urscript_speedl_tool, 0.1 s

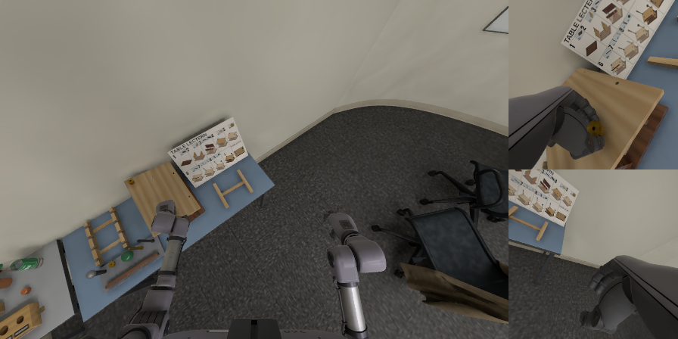R 305 721 54, 12 99 -6, -8 7 99, 40, tips 15 19 124, 23 74 125, 5 74 125, -11 40 66, -27 38 59. L -417 888 136, -20 96 -17, 35 -9 -93, 22, tips 15 -28 124, 22 -66 126, 5 -64 125, -12 -41 57, -27 -39 53. Base. Head 0 67. Camera 1074, 0 92 39, 100 0 0

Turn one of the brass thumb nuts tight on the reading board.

speedl(in_tool([0.000, 0.000, 0.000, 0.00, 0.00, 0.00]), a=5) # right
rq_move(148) # right
set_thumb([0.000, 0.000, 0.000]) # right
set_index([0.000, 0.000, 0.000]) # right
set_middle([0.000, 0.000, 0.000]) # right
set_ring([0.000, 0.000, 0.000]) # right
set_little([0.000, 0.000, 0.000]) # right
speedl(in_tool([0.000, -0.003, 0.000, 0.03, -0.02, 2.05]), a=5) # left
rq_move(236) # left
set_thumb([0.000, 0.000, 0.000]) # left
set_index([0.000, 0.000, 0.000]) # left
set_middle([0.000, 0.000, 0.000]) # left
set_ring([0.000, 0.000, 0.000]) # left
set_little([0.000, 0.000, 0.000]) # left
set_base([0.000, 0.000, 0.00])
set_head([0.00, 0.00])
